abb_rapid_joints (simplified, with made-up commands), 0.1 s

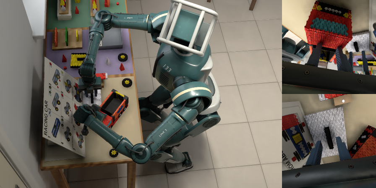R joints 87 23 -93 93 87 -86 -14, 465 -58 58, 0 0 -100, -99 11 0, 34. L joints 70 32 -65 85 -73 98 99, 438 91 104, -40 -40 -82, 71 -70 0, 34. Torso joints 280. Base. Camera 482 970 1673, -14 -51 -85, -98 22 3
T_ROB_R: MoveAbsJ [87.2,22.9,-93.4,92.6,87.0,-85.6,-14.1], v10, fine, tool0;
T_ROB_R: g_MoveTo 34.1;
T_ROB_L: MoveAbsJ [69.8,32.2,-64.8,85.2,-73.3,98.5,99.2], v10, fine, tool0;
T_ROB_L: g_MoveTo 34.2;
Set_torso [279.7];
Set_base [0.0,0.0,0.0];

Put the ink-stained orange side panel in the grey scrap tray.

T_ROB_R: MoveAbsJ [90.7,21.9,-90.5,93.4,90.7,-90.2,-9.9], v300, fine, tool0;
T_ROB_L: MoveAbsJ [69.5,32.1,-65.3,85.1,-73.7,98.4,99.1], v40, fine, tool0;
